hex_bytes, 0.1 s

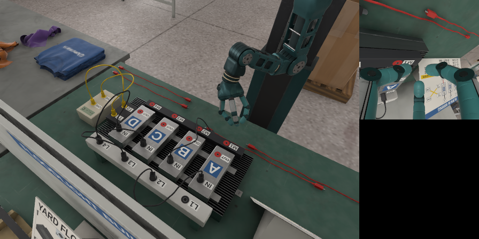R 228 614 552, 26 75 -61, 68 -59 -44, 27, tips 0 -23 151, 18 11 150, -18 10 150. Base. Camera 769, 2 74 67, 100 -3 0

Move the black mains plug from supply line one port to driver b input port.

82675F81795D7F490BC06800800800800800800800800800800800800
